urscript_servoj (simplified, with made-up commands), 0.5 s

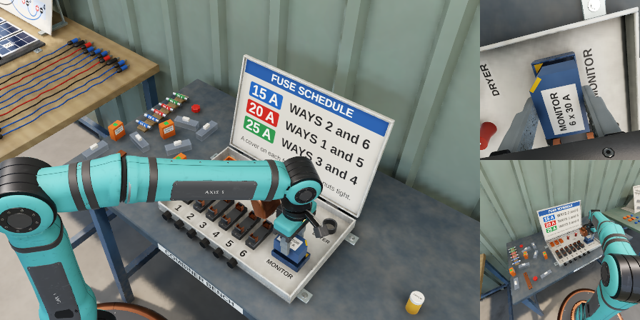R joints 57 -3 107 0 76 -127, 362 -468 64, -1 0 -100, -94 35 1, 49. Camera -330 -598 1032, 67 26 -70, 35 -94 -1
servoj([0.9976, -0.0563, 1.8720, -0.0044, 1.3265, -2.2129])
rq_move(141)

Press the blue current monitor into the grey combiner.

servoj([0.9978, -0.0565, 1.8915, -0.0025, 1.3038, -2.2195])
rq_move(164)
